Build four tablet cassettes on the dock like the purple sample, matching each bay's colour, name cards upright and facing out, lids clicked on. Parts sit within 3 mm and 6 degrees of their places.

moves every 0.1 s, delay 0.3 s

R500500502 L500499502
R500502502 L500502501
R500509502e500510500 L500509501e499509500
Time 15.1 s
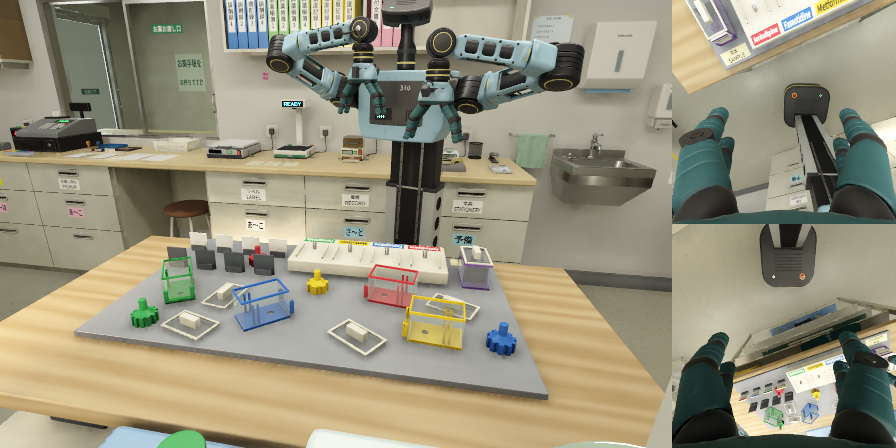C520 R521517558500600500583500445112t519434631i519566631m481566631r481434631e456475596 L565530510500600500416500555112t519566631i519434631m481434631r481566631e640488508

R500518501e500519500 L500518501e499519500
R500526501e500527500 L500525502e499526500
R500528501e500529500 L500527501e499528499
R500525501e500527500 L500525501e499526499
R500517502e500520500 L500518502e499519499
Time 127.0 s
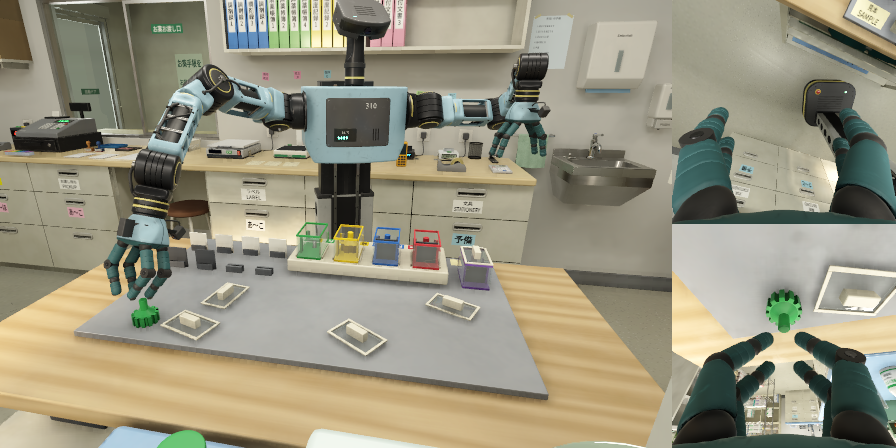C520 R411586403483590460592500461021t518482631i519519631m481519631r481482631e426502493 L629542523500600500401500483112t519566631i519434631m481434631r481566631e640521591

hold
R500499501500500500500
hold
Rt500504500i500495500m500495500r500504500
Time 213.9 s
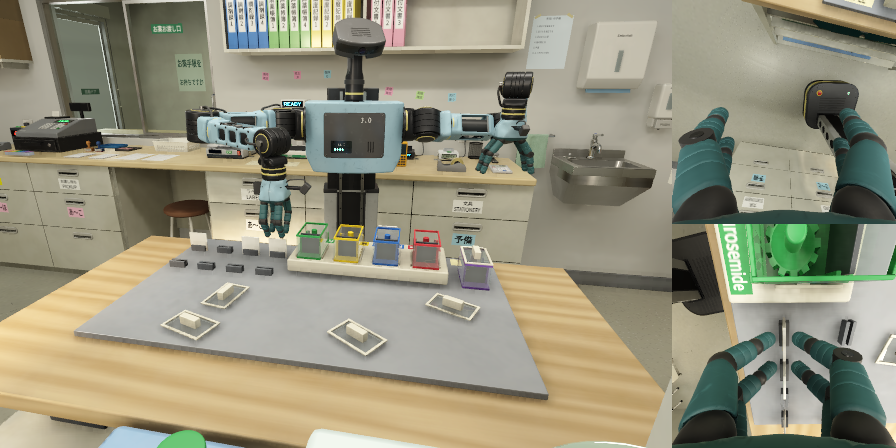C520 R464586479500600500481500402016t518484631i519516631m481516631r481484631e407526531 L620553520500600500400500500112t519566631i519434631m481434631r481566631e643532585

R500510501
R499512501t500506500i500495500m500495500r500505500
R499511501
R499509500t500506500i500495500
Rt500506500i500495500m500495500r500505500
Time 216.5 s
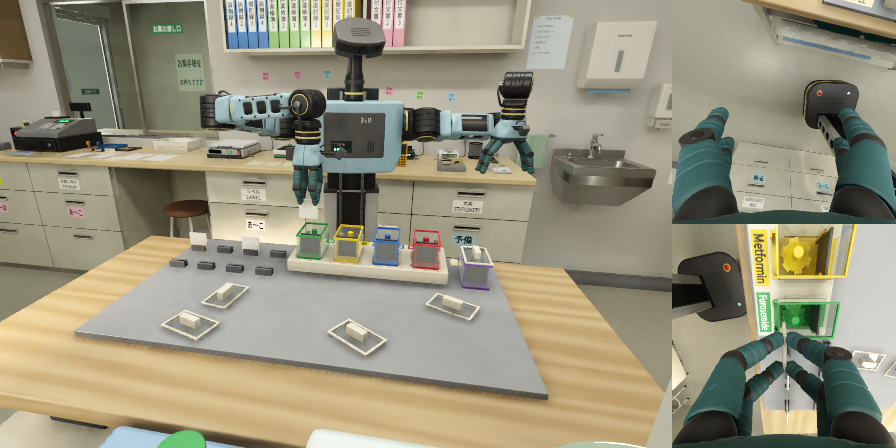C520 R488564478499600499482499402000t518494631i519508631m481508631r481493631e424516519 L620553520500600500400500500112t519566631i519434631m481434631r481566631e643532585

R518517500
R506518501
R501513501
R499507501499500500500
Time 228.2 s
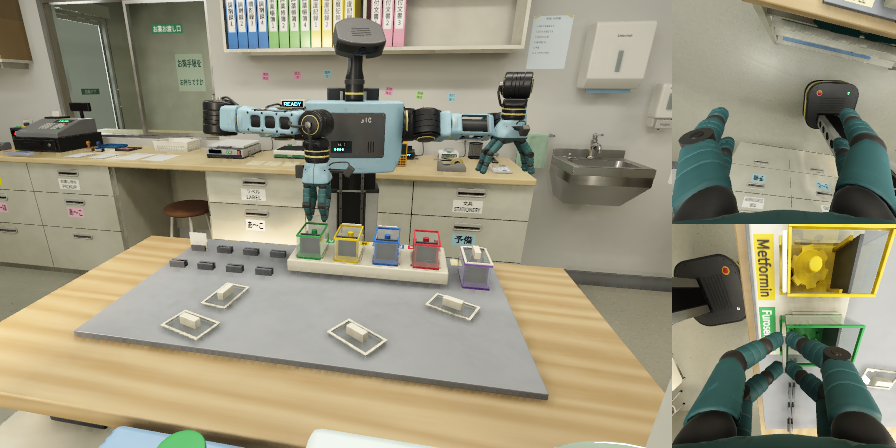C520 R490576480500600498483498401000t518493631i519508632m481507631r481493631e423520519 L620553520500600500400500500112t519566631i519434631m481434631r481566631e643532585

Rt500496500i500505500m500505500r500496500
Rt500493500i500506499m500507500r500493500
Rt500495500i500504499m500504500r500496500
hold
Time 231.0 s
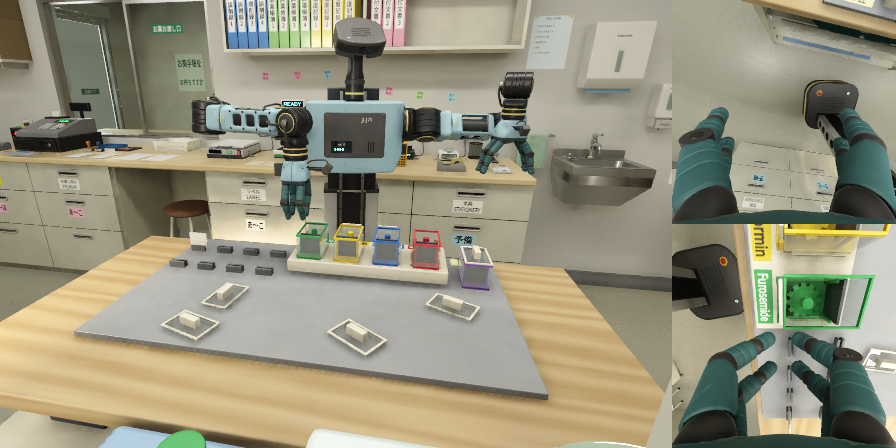C520 R474575482500600498483498401016t518484632i519516631m481516631r481484631e413520526 L620553520500600500400500500112t519566631i519434631m481434631r481566631e643532585

R410516511
R411519511
R418520511
R428518510
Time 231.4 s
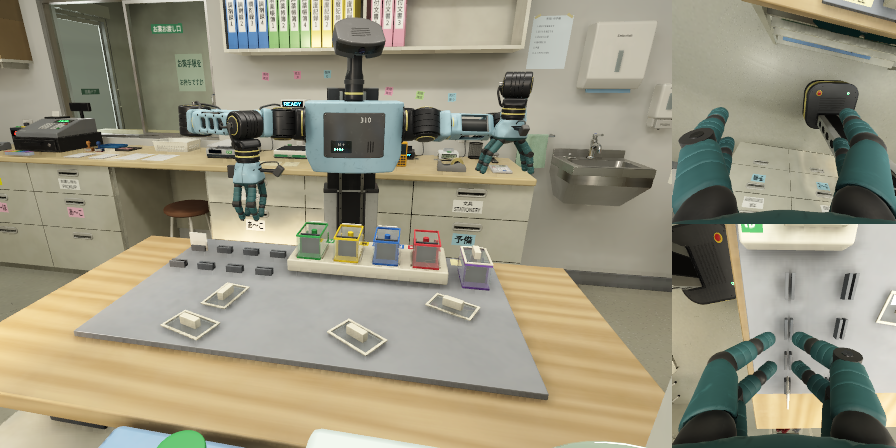C520 R443577485501600499482499402016t518484632i519516631m481516631r481484631e397524544 L620553520500600500400500500112t519566631i519434631m481434631r481566631e643532585

R446514507
R463510505
R480505502
hold
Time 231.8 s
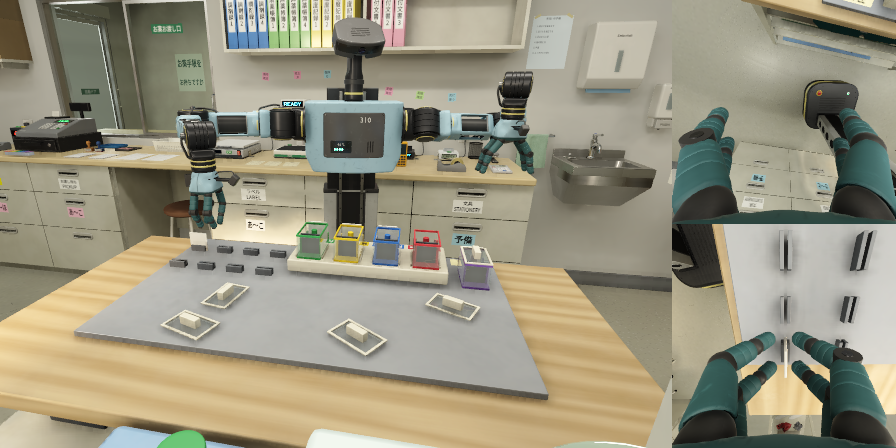C520 R416584489501600500482500402016t518484632i519516631m481516631r481484631e390528560 L620553520500600500400500500112t519566631i519434631m481434631r481566631e643532585

R498500501
hold
hold
hold
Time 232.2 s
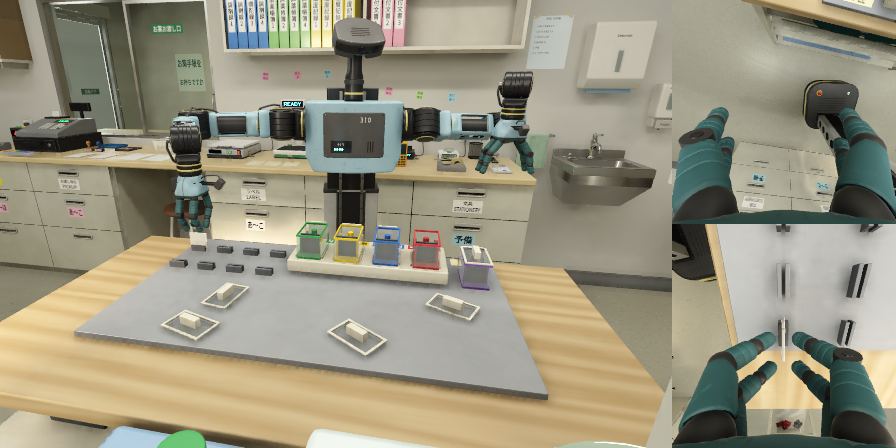C520 R409586489500600500482500402016t518484632i519516631m481516631r481484631e389529564 L620553520500600500400500500112t519566631i519434631m481434631r481566631e643532585

hold
R501499501
hold
hold
R501500501
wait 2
R500503501
R500506501
R500510501
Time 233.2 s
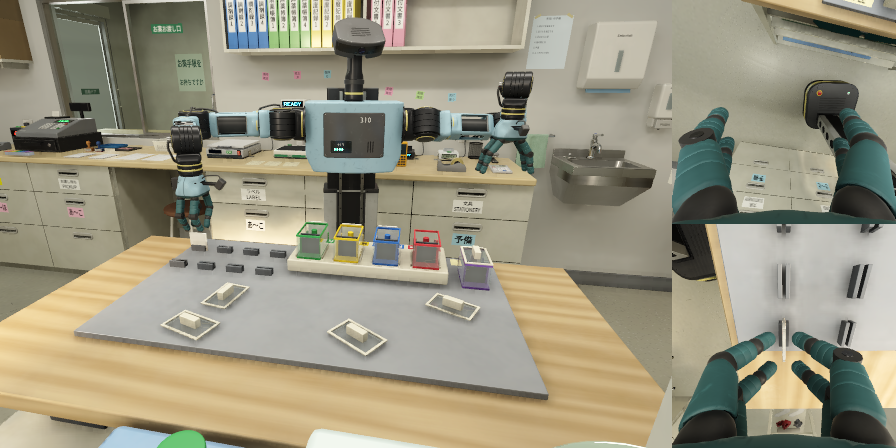C520 R409586489500600500482500402016t518484632i519516631m481516631r481484631e389529564 L620553520500600500400500500112t519566631i519434631m481434631r481566631e643532585

R500512501t500506500i500495500m500494500r500505500
R500511501
R500509501t500506500i500495500
Rt500506500i500495500m500494500r500505500
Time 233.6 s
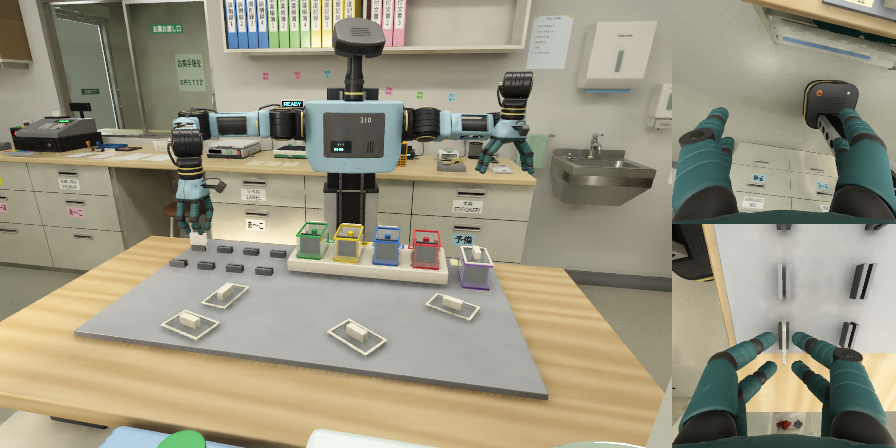C520 R409589489500600500482500402015t518484632i519516631m481516631r481484631e389529563 L620553520500600500400500500112t519566631i519434631m481434631r481566631e643532585

Rt500506500i500495500m500494500r500505500
Rt500506500i500495500m500494500r500505500
Rt500501499i500499500m500499499r500505500
Rt500505497i500494497m500493496r500505497
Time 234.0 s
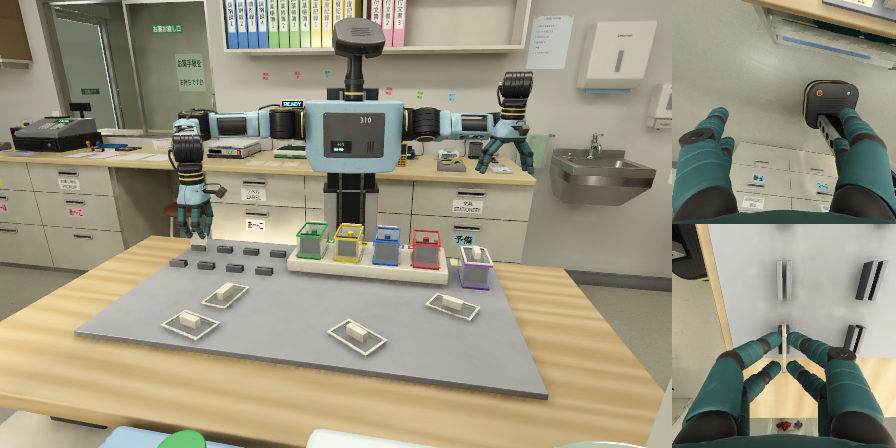C520 R409591489500600500482500402003t518491632i519510631m481510631r481490631e389530563 L620553520500600500400500500112t519566631i519434631m481434631r481566631e643532585

Rt500509495i500487494m500487493r500511494
Rt500512494i500482491m500481491r500515492
R500498500i500483492m500483492
R500491501i500484492
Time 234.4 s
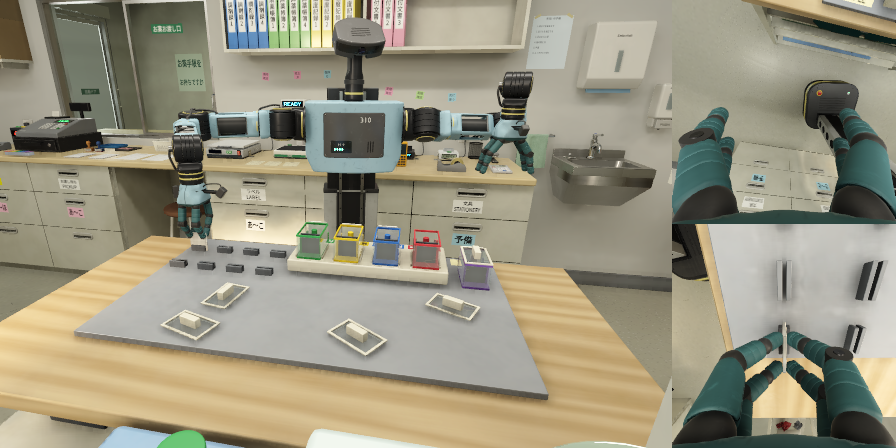C520 R409591490500600500482500402000t518493631i519509631m481508631r481492631e389530563 L620553520500600500400500500112t519566631i519434631m481434631r481566631e643532585

R500483501
R500478501
R500477501
R500483501
hold
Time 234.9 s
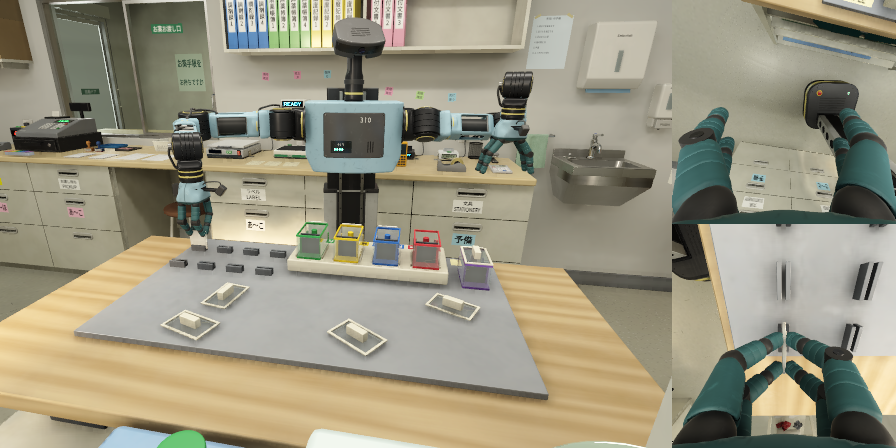C520 R409589489500600500482500402000t518493631i519508631m481507631r481492631e389529564 L620553520500600500400500500112t519566631i519434631m481434631r481566631e643532585

hold
hold
hold
B502499504
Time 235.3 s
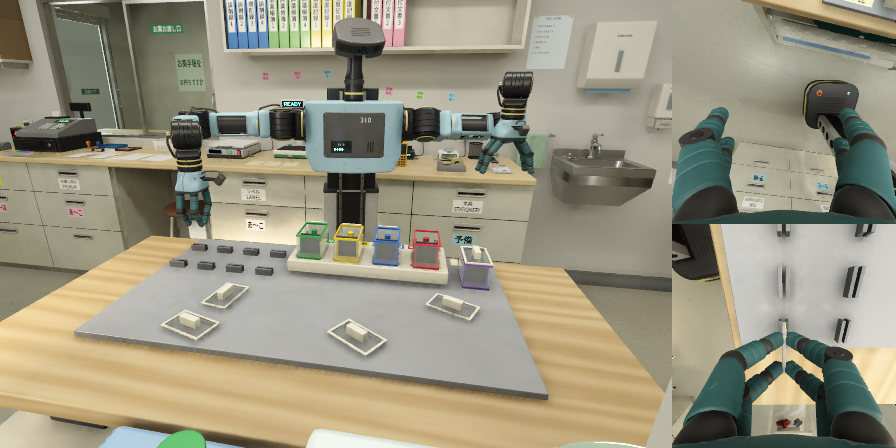C520 R409583489500600500482499402000t518494631i519508631m481507631r481492631e389528564 L620553520500600500400500500112t519566631i519434631m481434631r481566631e643532585

B507495517
B514490534
B521486550
B526484560
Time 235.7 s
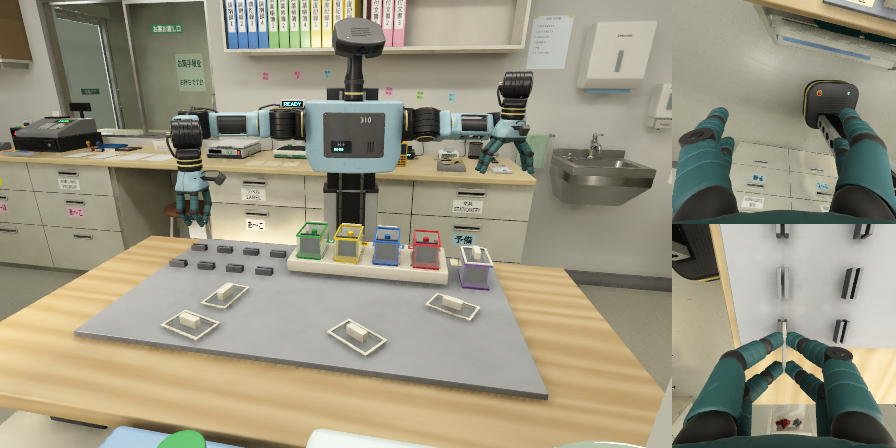C520 R410583488500600499483499401000t518494631i519508631m481507631r481492631e389528563 L621553521500600500400500499112t519566631i519434631m481434631r481566631e643532585

B528482565
B528482565
B525484559
B520487548
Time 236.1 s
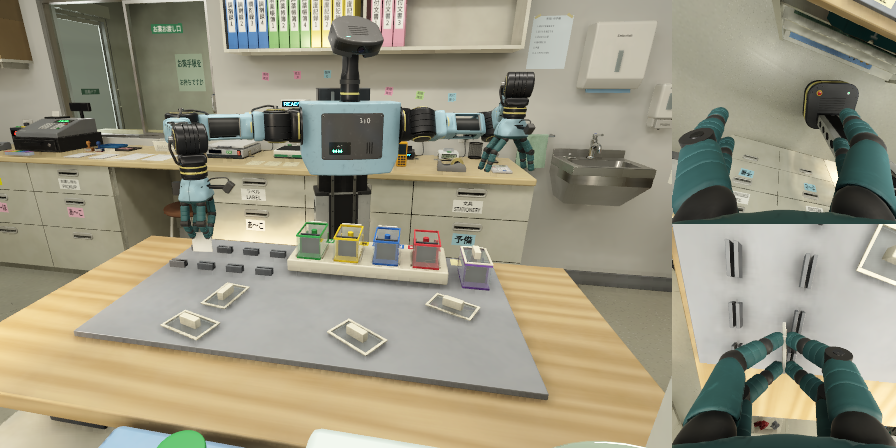C520 R424583459500600500501500400000t518494631i519508631m481507631r481492631e391528528 L625553529500600500402500482112t519566631i519434631m481434631r481566631e636532597

B513491532
B506496515
hold
hold
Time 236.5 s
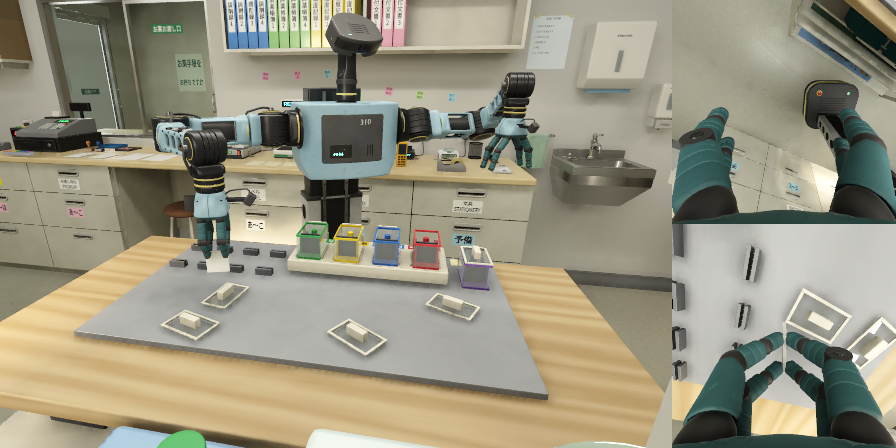C520 R438583439500600500515500401000t518494631i519508631m481507631r481492631e395528506 L628553536500600500405500468112t519566631i519434631m481434631r481566631e629532604

hold
hold
hold
hold
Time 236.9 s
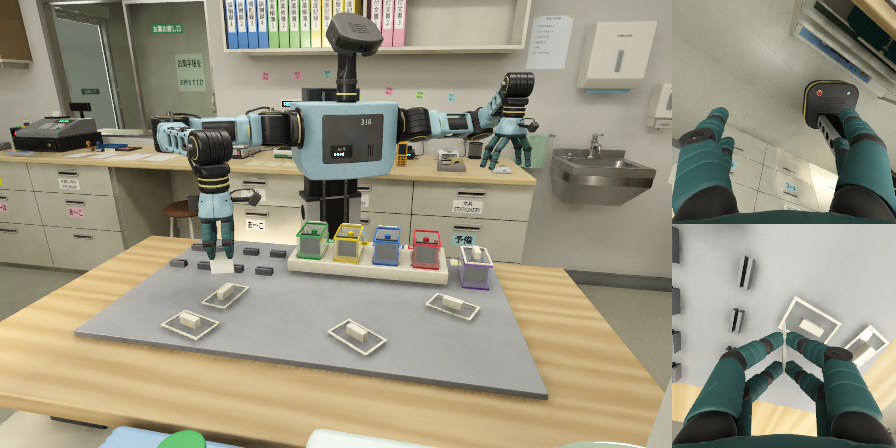C520 R440582438500600499516499401000t518494631i519508631m481507631r481492631e396528501 L628553538500600500406500467112t519566631i519434631m481434631r481566631e628532606

hold
hold
R507493503
R516485505500501500500
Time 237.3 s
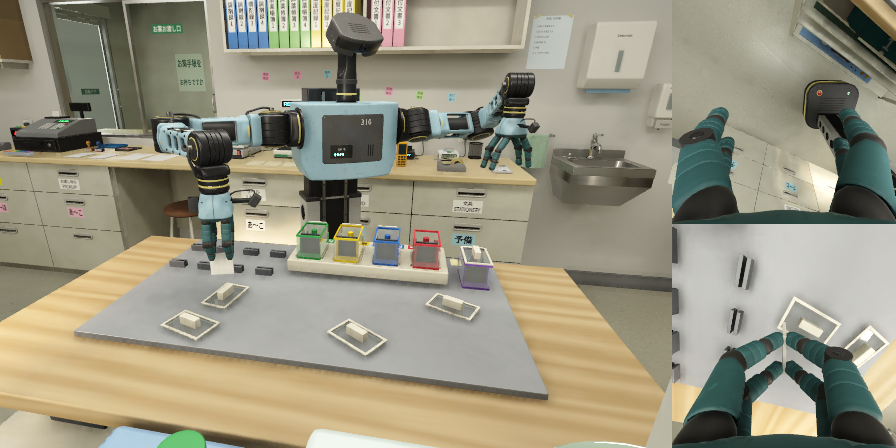C520 R440583438500600500516500401000t518494631i519508631m481507631r481492631e396528501 L628553537500600500406500467112t519566631i519434631m481434631r481566631e628532606

R532471510500503500500
R548459514500504500500
R564457519500505500500
R575463522500506500500
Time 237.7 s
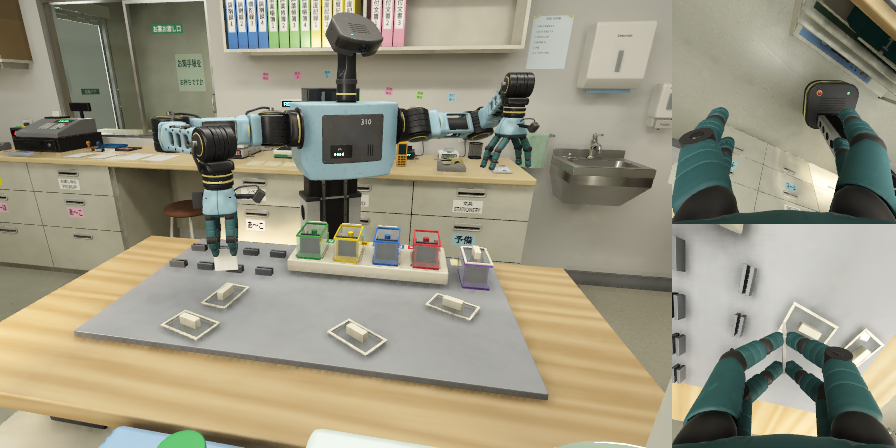C520 R443580439500600500515500401000t518494631i519508631m481507631r481492631e397528500 L628553537500600500406500467112t519566631i519434631m481434631r481566631e628532606

R582476524500507500500e538485462
R584487525500507499500
R585495525500507499500t500510495i500483491r500515492
R585498525500507499500
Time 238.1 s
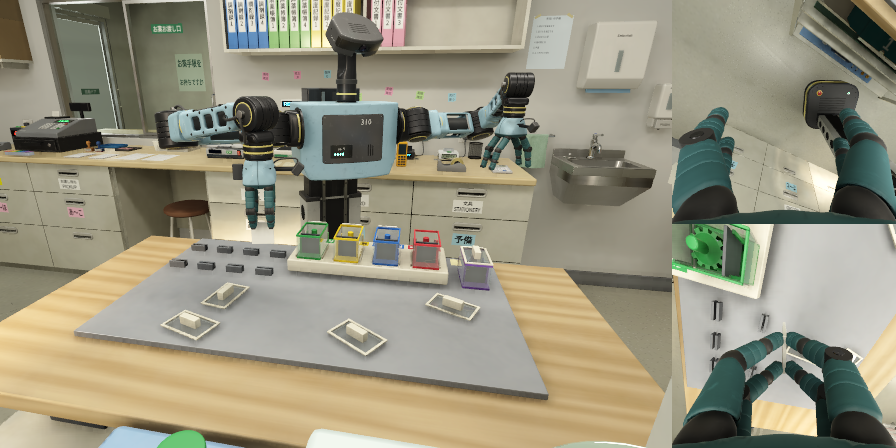C520 R466566445499600499509499400000t518494631i519508631m481507631r481492631e404525492 L628553537500600500406500467112t519566631i519434631m481434631r481566631e628532606

R585500525500507499500
R585500525500507499500e571491473
R585501525500507499500e574490480
R585501525500507499500e577492487
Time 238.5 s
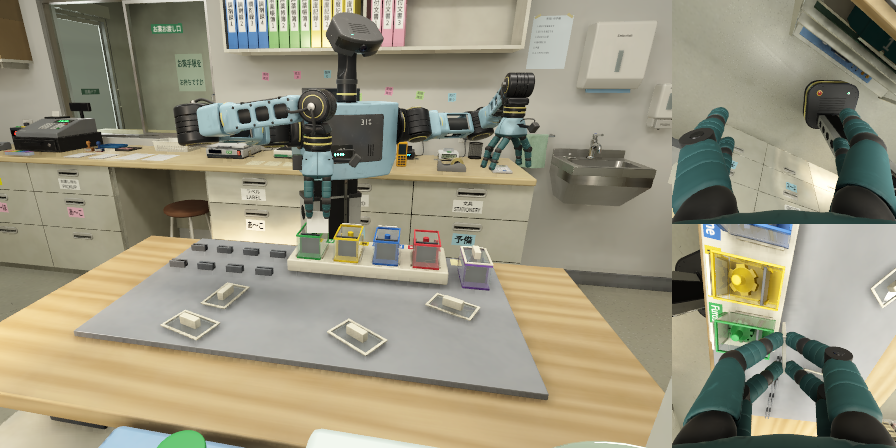C520 R495564453499600499501499400000t518493631i519508631m481507631r481492630e421521478 L629553537500600500406500467112t519566631i519434631m481434631r481566631e628532606

R585500525499507498500e579492495
R583500524499507498500
R575500522499506498500
R565502519499505498500
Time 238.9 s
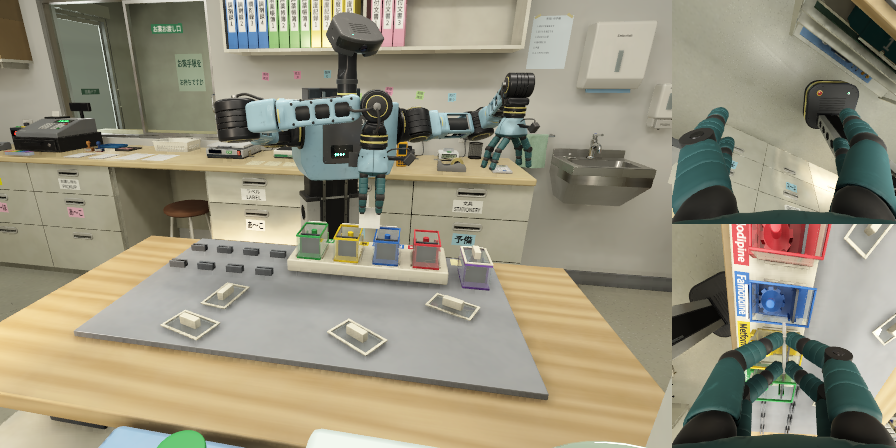C520 R525564461498600499492499400000t518493631i519508631m481507631r481492630e446518470 L629553537500600500406500467112t519566631i519434631m481434631r481566631e628532606

R547507514500504499500
R531513510500503499500
R515517505
R506518502
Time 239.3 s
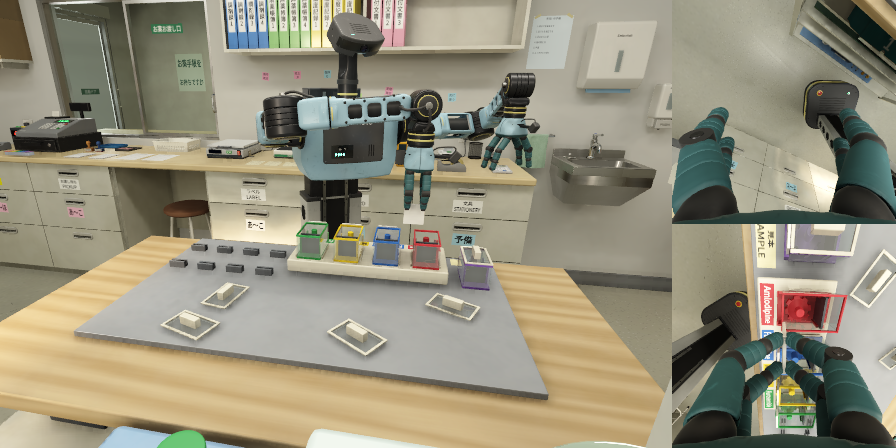C520 R550565468499600499485499401000t518493631i519508631m481507631r481492630e472516472 L629553537500600500406500467112t519566631i519434631m481434631r481566631e628532606

R501512500
R499506500
hold
hold
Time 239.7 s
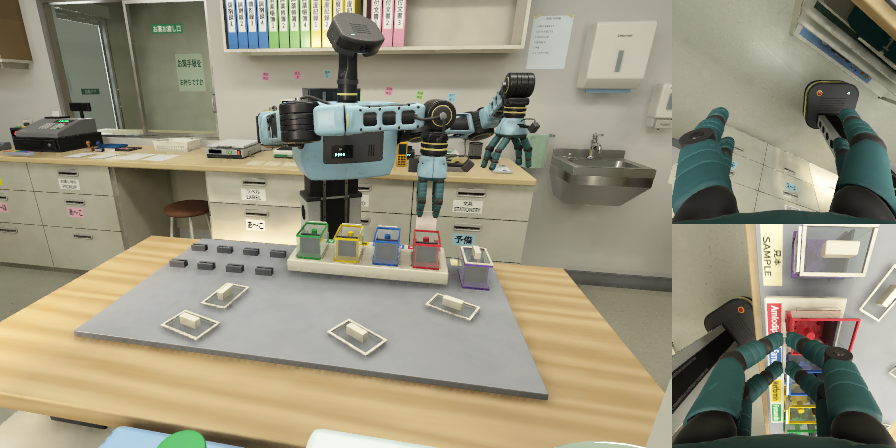C520 R556570470499600499483499401000t518493631i519508631m481507631r481492630e480519475 L629553537500600500406500467112t519566631i519434631m481434631r481566631e628532606

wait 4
R498499501
hold
hold
hold
R498500499
R498501497t500510496
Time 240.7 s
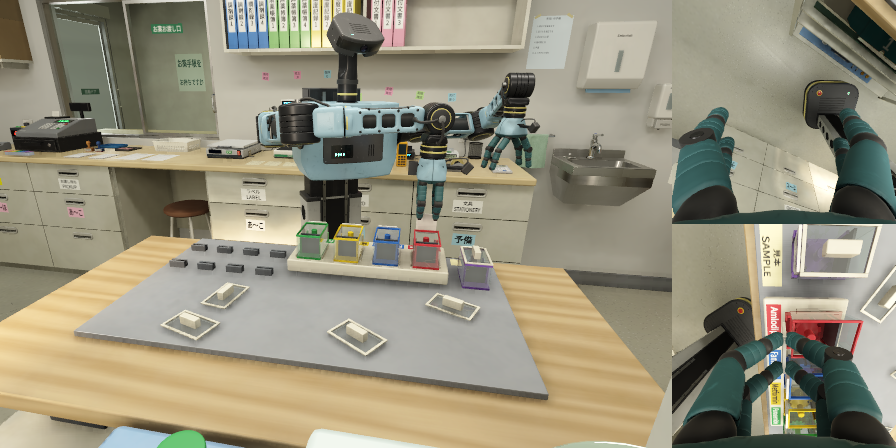C520 R556571470499600499483499401000t518493631i519508631m481507631r481492630e480520474 L629553537500600500406500467112t519566631i519434631m481434631r481566631e628532606

R497502495
R497503495500500499500
R498504496
R499505499
R499506500
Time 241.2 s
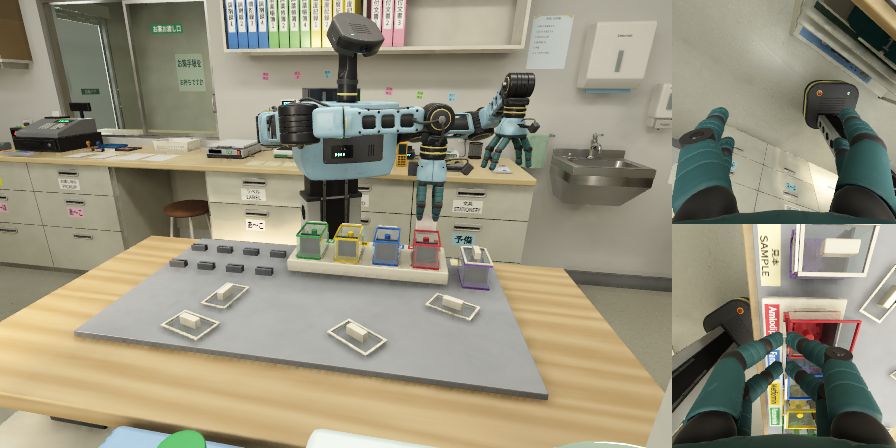C520 R556572469499600499483499401000t518493631i519508631m481507631r481492630e480520474 L629553537500600500406500467112t519566631i519434631m481434631r481566631e628532606

R499507501
R498507501
R498506501
R498506501
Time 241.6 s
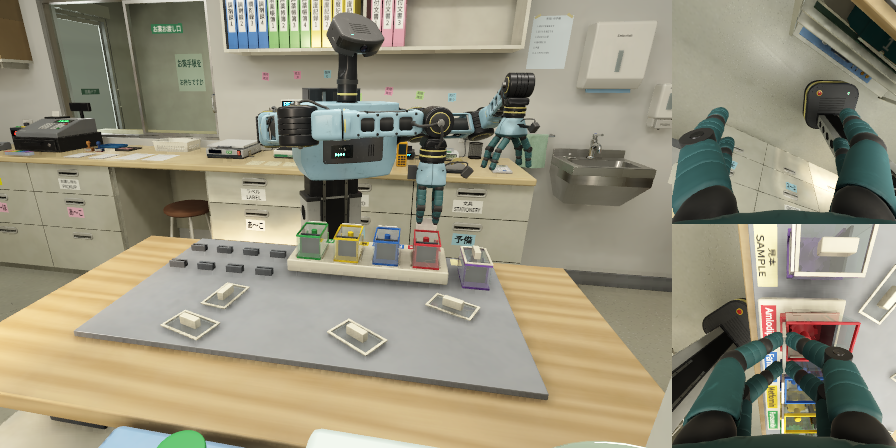C520 R556573468500600499483499401000t518493631i519508631m481507631r481492630e479521474 L629553537500600500406500467112t519566631i519434631m481434631r481566631e628532606

R499506501t500508497i500486493m500487494r500512494e503499501
R499505501t500503499i500495498m500495498r500505498
Rt500499500i500501500m500501500r500499500
Rt500497500i500503500m500503500r500497500
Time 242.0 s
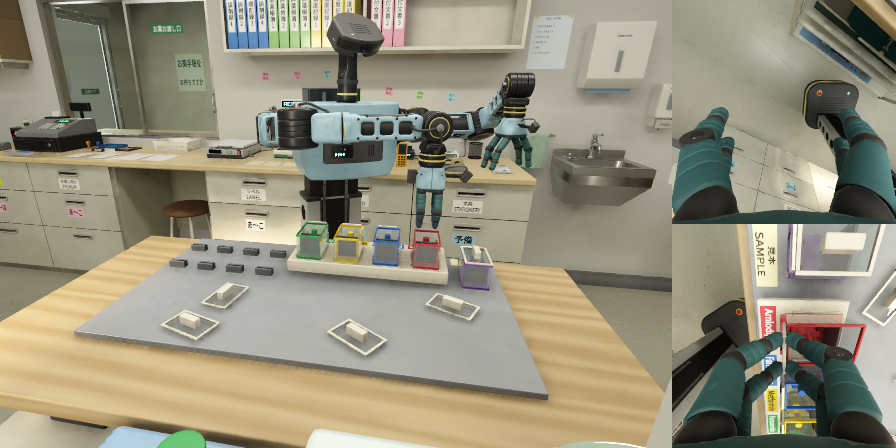C520 R556576468500600499483499401000t518493631i519508631m481507631r481492630e479522474 L629553537500600500406500467112t519566631i519434631m481434631r481566631e628532606

Rt500495500i500505500m500505500r500495500
Rt500493500i500506500m500506500r500494500
Rt500495500i500504500r500496500
Ri500502500m500503500r500498500
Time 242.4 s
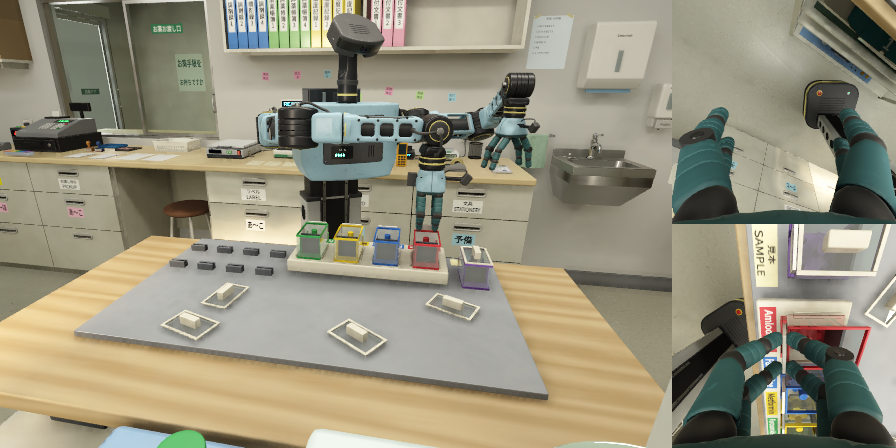C520 R556577468500600499483499401002t518491632i519510631m481509631r481490631e479522474 L629553537500600500406500467112t519566631i519434631m481434631r481566631e628532606

Rm500501500
hold
hold
hold
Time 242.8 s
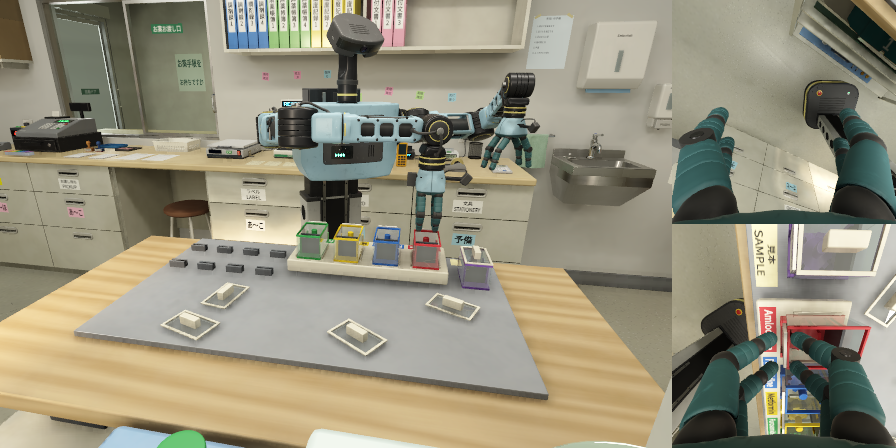C520 R556577468500600499483499401013t518485632i519515631m481514631r481486631e479522474 L629553537500600500406500467112t519566631i519434631m481434631r481566631e628532606

hold
hold
R495493499t500496500i500504500m500504500r500496500
R489488496r500495500
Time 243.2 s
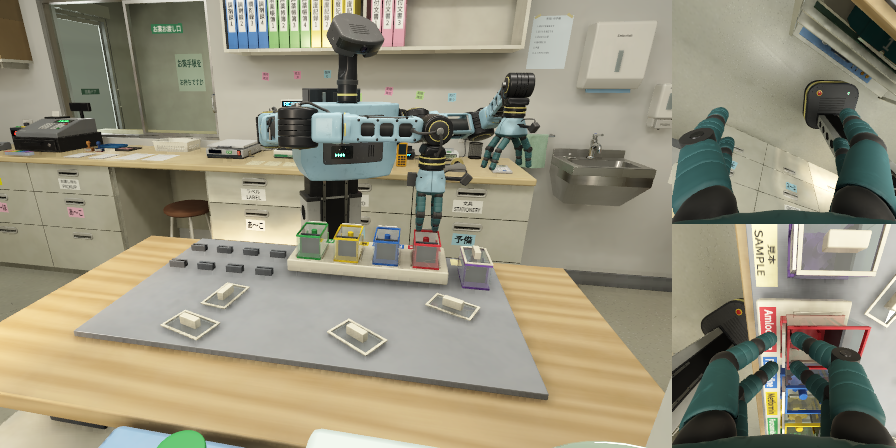C520 R556577468500600499483499401013t518485632i519515631m481515631r481486631e479522474 L629553537500600500406500467112t519566631i519434631m481434631r481566631e628532606

R475486488500501500500i500504500m500504500
R461490480500503500500
R443494470500504500500
R430497463500505500500e440500490
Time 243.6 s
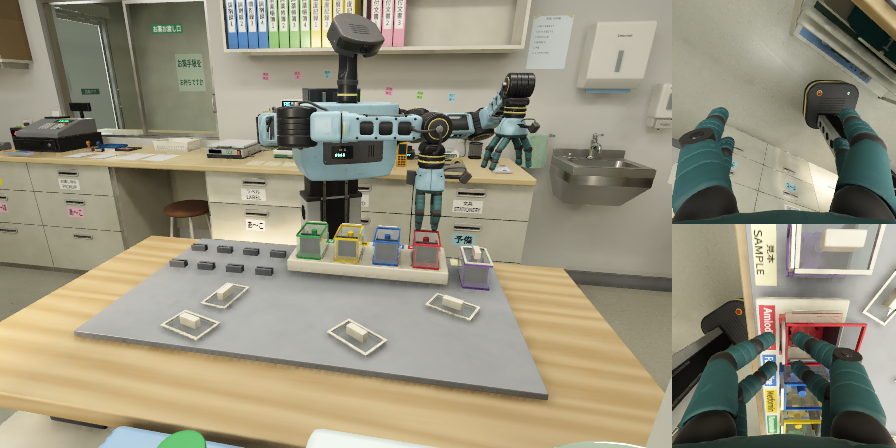C520 R555575467500600499483499401018t518483632i519517631m481517631r481483631e478521473 L629553537500600500406500467112t519566631i519434631m481434631r481566631e628532606

R422499458500506500500e433501495
R420500457501506501500e435500501
R419501457501506501500
R419501456501506501500
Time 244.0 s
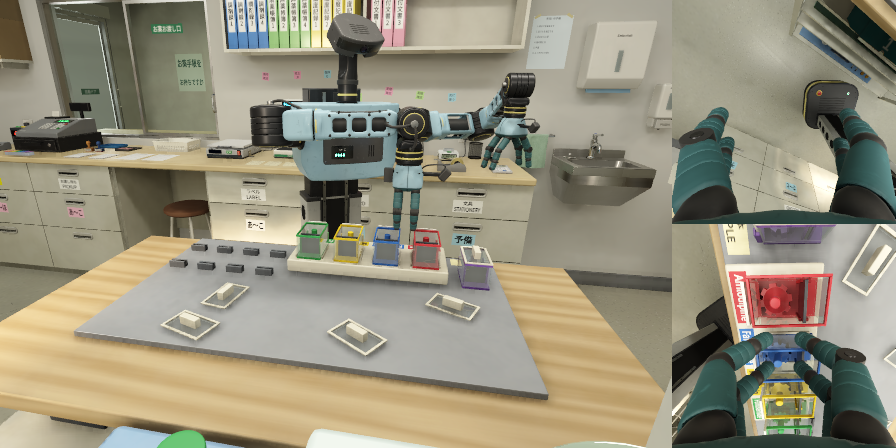C520 R538573458500600499479499402021t518481632i519519631m481519631r481481631e462521470 L629553537500600500406500467112t519566631i519434631m481434631r481566631e628532606

R418504456500506501500
R418509456500506501500
R418515456500507501500e459508516
R418519456500507501500e465507516
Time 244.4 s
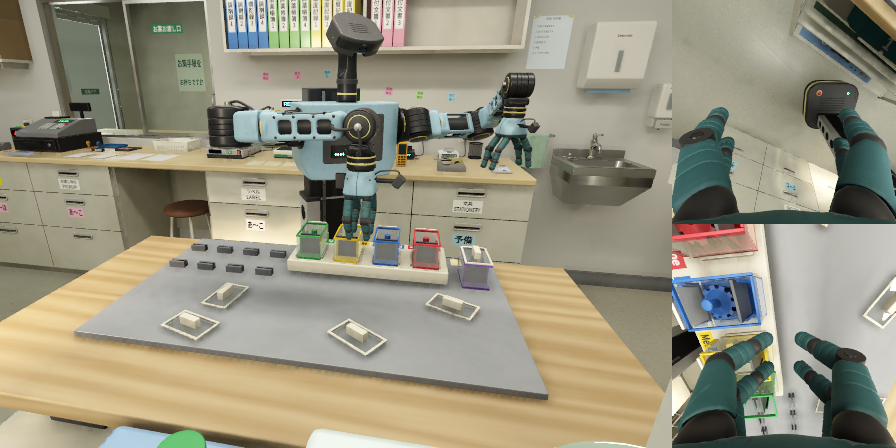C520 R511573443501600499473500404021t518481632i519519631m481519631r481481631e439521471 L629553537500600500406500467112t519566631i519434631m481434631r481566631e628532606

R418522456500506500500e473509513
R418523456500506500500e479509512
R418524455499506501500e488509507
R420523456499506501500e498508500
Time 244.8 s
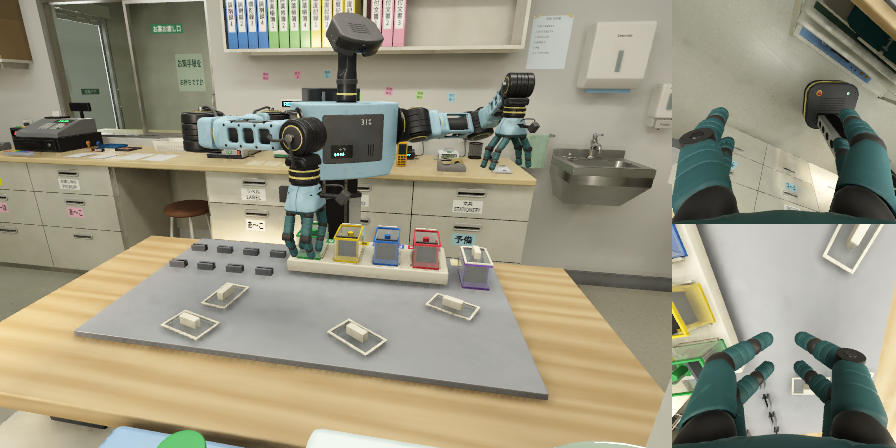C520 R480578426500600500464500407021t518481632i519519631m481519631r481481631e421525478 L629553537500600500406500467112t519566631i519434631m481434631r481566631e628532606

R425522459499506501500
R434520465499505501500
R450516474499504501500
R467510483
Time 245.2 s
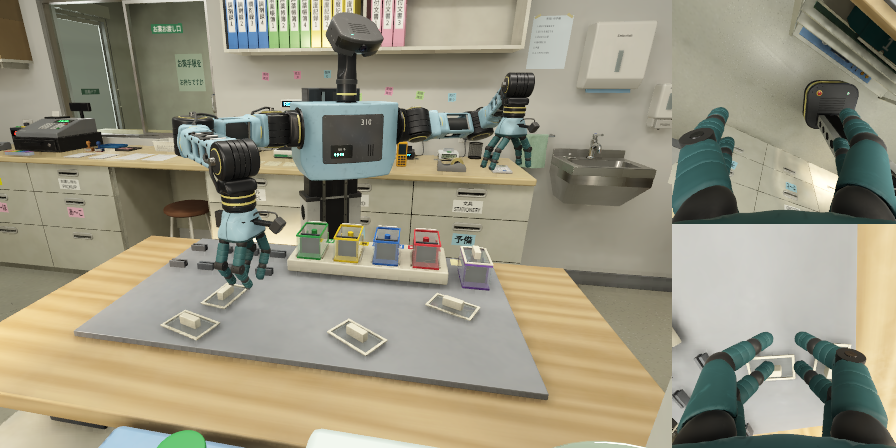C520 R455585412501600501459501409021t518481632i519519631m481519631r481481631e418527479 L628553537500600500406500467112t519566631i519434631m481434631r481566631e628532606

R482505491
hold
hold
hold
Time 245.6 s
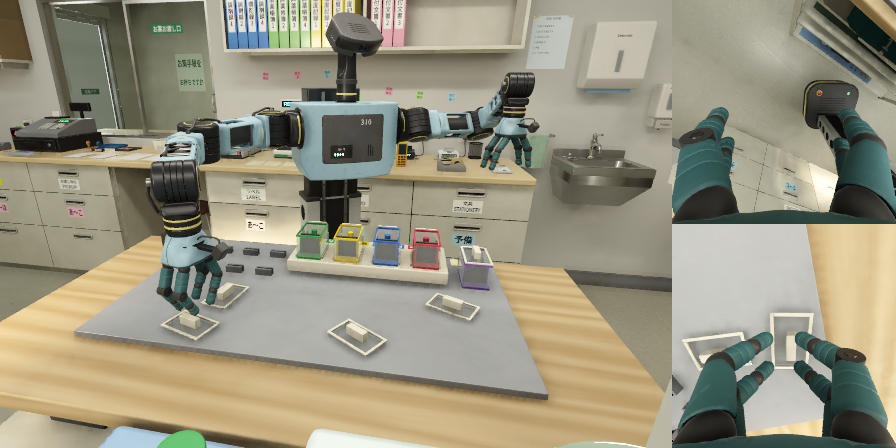C520 R436591402501600501454501411021t518481632i519519631m481519631r481481631e422530477 L628553537500600500406500467112t519566631i519434631m481434631r481566631e628532606

R500500501
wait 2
R500500501
R501500501
hold
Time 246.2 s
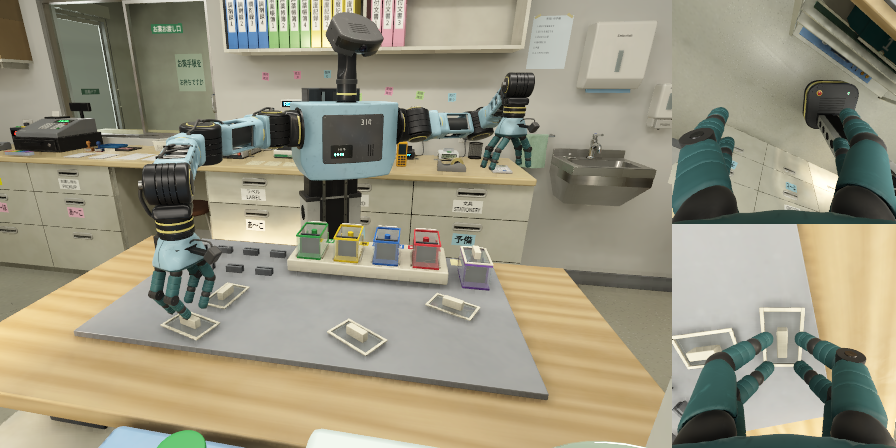C520 R435592401500600500454500411021t518481632i519519631m481519631r481481631e423531477 L628553537500600500406500467112t519566631i519434631m481434631r481566631e628532606

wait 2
R499503502
R499507503
R499512503500501500500
R499514503t500506500i500495500m500494500r500505500
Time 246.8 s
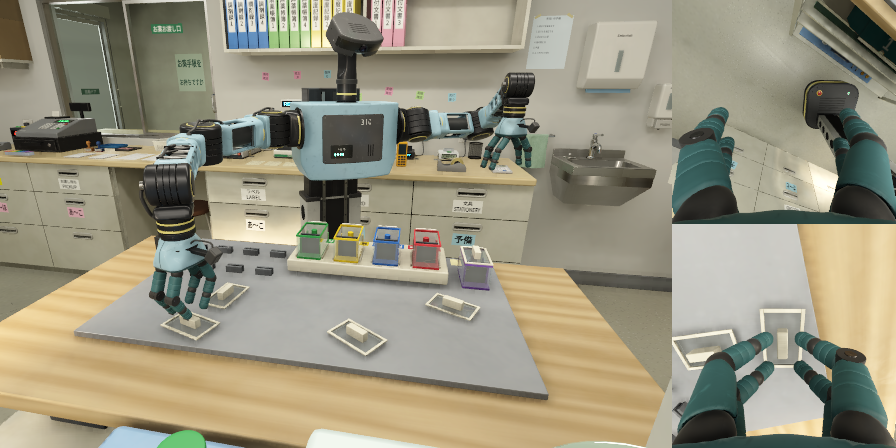C520 R435592401500600500454500411021t518481632i519519631m481519631r481481631e423531476 L628553537500600500406500467112t519566631i519434631m481434631r481566631e628532606

R499513502
R499510502t500506500i500495500m500494500
Rt500506500i500494500m500494500r500505500
Rt500501499m500499499r500505500
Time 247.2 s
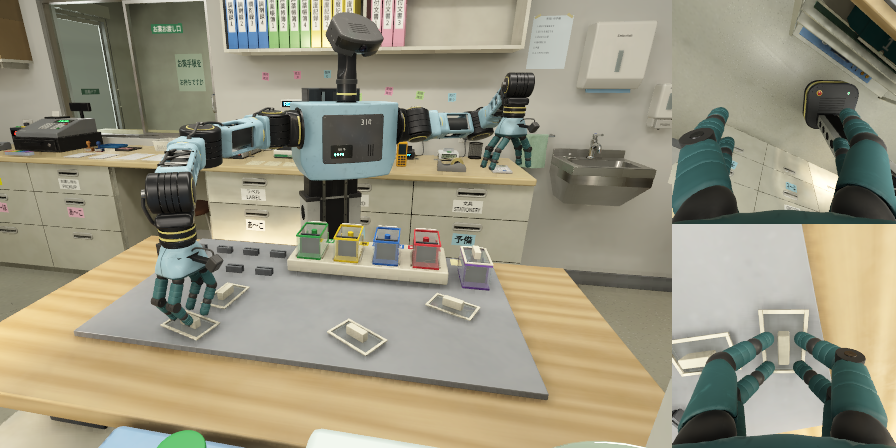C520 R435597401500600500453500412015t518485632i519516631m481516631r481484631e423533477 L628553537500600500406500467112t519566631i519434631m481434631r481566631e628532606

Ri500500499
Rt500509496i500488495m500487495r500510496
Rt500517492i500476488m500475488r500521489
Rt500523489i500468481m500467481r500529482
hold
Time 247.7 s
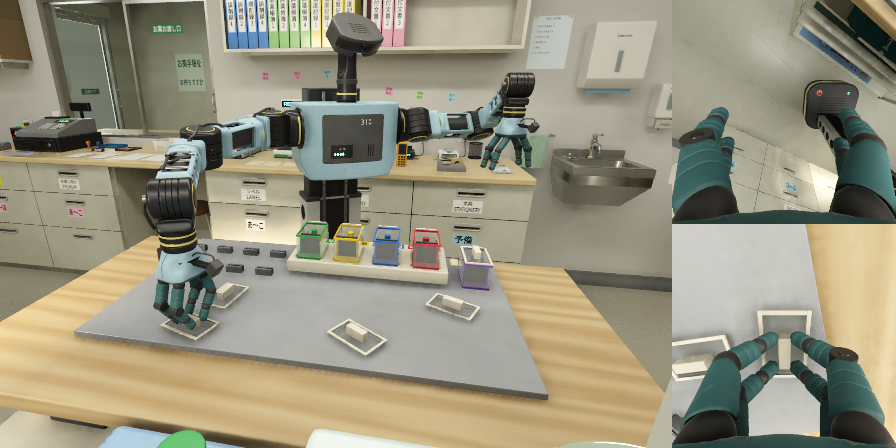C520 R435598402500600500453500412011t518487631i519515632m481514631r481487632e423533477 L629553537500600500406500467112t519566631i519434631m481434631r481566631e628532606

R500499501
R501493502500499500500
R503484505500496500500
R510469515500489500500
R520455527500479500500e474481515 Le501500499
R533446544499467500500e468480521
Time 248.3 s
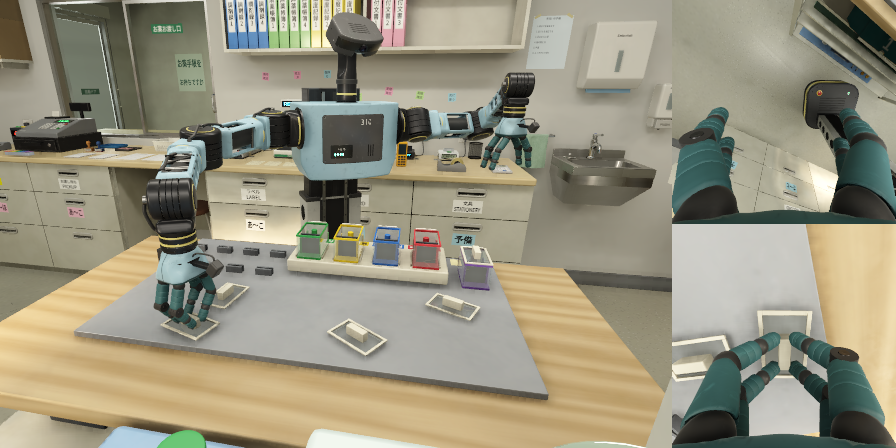C520 R435598402500600500453500411007t518489631i519513631m481512631r481488631e423533477 L628553537500600500406500467112t519566631i519434631m481434631r481566631e628532606

R543445557500456500500e470481523
R550455567500448500500
R553468571501444500500
R555483573501442500500
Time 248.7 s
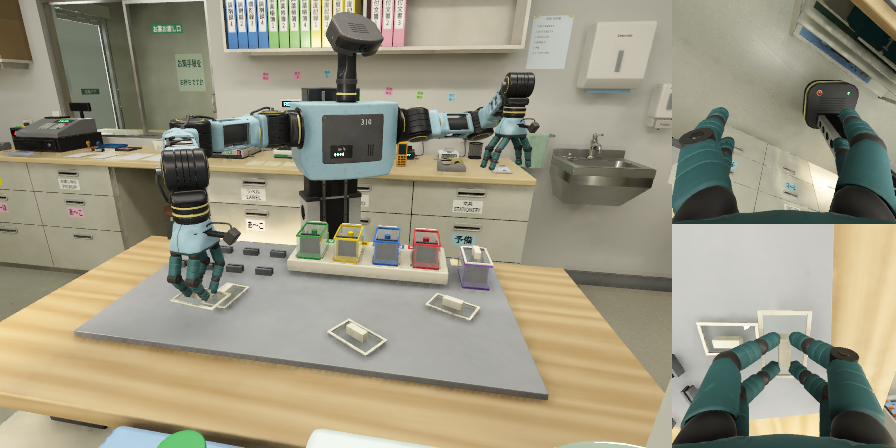C520 R441585409500600499474499404007t518489631i519513631m481512631r481488631e415528482 L628553537500600500406500467112t519566631i519434631m481434631r481566631e628532606

R555492573501442500500
R555498573501442500500
R554499572502442500500e507495494
R550500567502447500500
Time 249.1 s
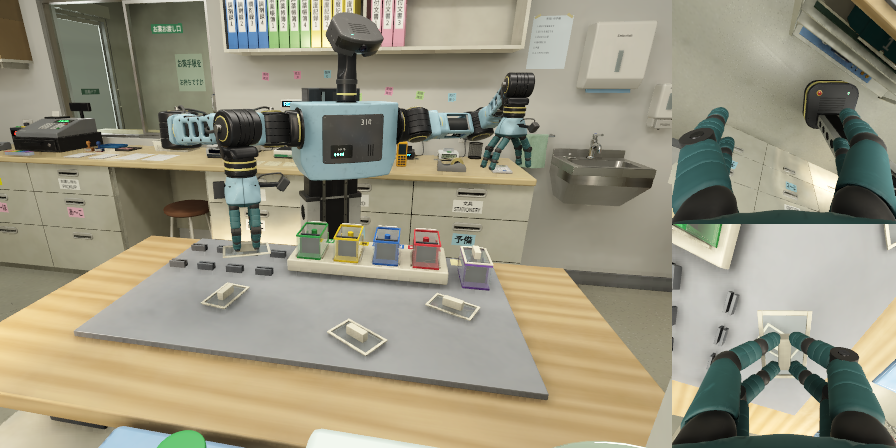C520 R459572432500600498536498407007t518489631i519513631m481512631r481488631e407525489 L629553537500600500406500467112t519566631i519434631m481434631r481566631e628532606

R544500559502453500500
R533500545501465499500
R522500531501476499500
R511500517501487499500
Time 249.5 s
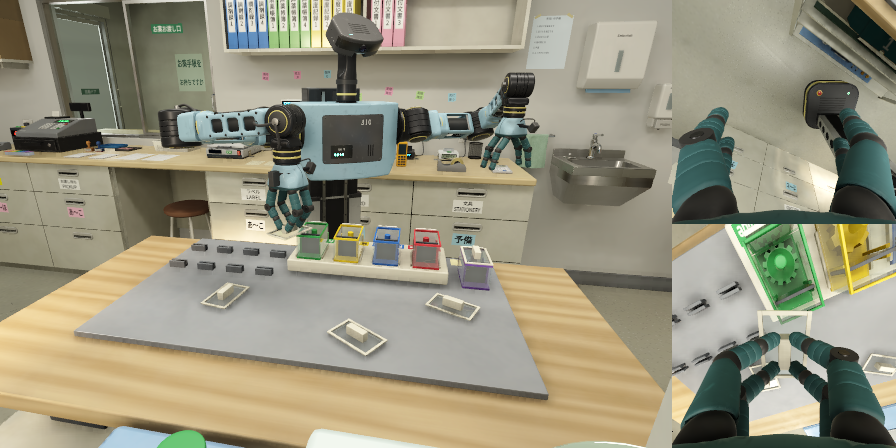C520 R478572456500600498587499450007t518489631i519513631m481512631r481488631e408524488 L629553537500600500406500467112t519566631i519434631m481434631r481566631e628532606

hold
hold
R500500501t500520490
hold
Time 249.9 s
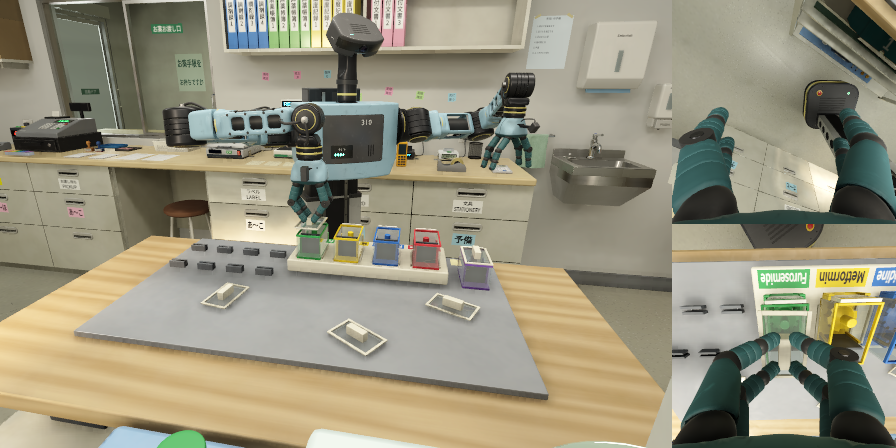C520 R487572468501600499598499481007t518489631i519513631m481512631r481488631e412523485 L629553537500600500406500467112t519566631i519434631m481434631r481566631e628532606

hold
R499503500501500500500
R499506500
R499508500
R499508501
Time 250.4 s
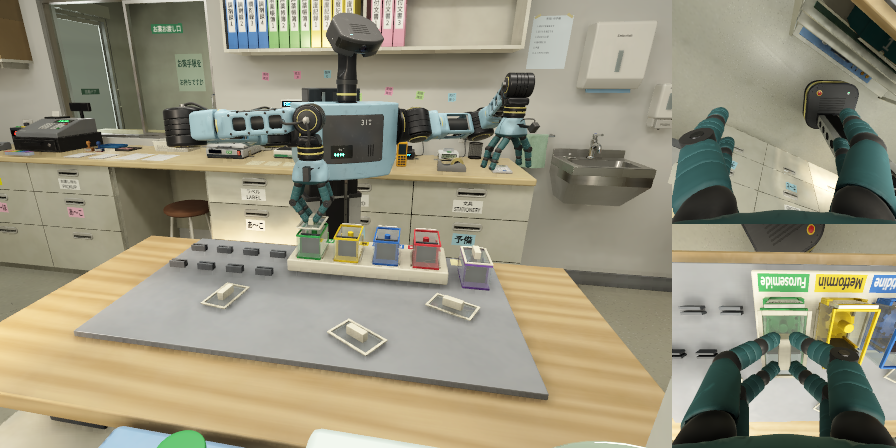C520 R487572469501600499599499483007t518489631i519513631m481512631r481488631e412523484 L629553537500600500406500467112t519566631i519434631m481434631r481566631e628532606

R499508501
R499508501
R499508501
R499509501
